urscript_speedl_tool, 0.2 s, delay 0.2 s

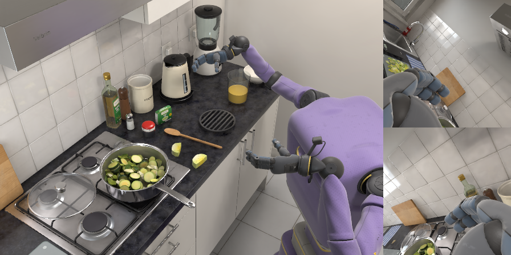R 53 895 1523, -36 31 -88, -90 14 42, 83, tips 17 -11 104, 26 92 107, 7 92 107. L 210 839 949, -56 7 83, 82 -7 56, 83, tips 17 11 104, 26 -92 107, 7 -92 107. Camera 2173, 0 62 78, 100 1 0

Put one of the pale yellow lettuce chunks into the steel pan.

speedl(in_tool([-0.217, 0.109, 0.196, 0.09, -0.46, -0.38]), a=5) # right
rq_move(0) # right
set_thumb([0.000, 0.000, 0.000]) # right
set_index([0.000, 0.000, 0.000]) # right
set_middle([0.000, 0.000, 0.000]) # right
speedl(in_tool([0.000, 0.000, 0.000, 0.00, 0.00, 0.00]), a=5) # left
rq_move(0) # left
set_thumb([0.000, 0.000, 0.000]) # left
set_index([0.000, 0.000, 0.000]) # left
set_middle([0.000, 0.000, 0.000]) # left
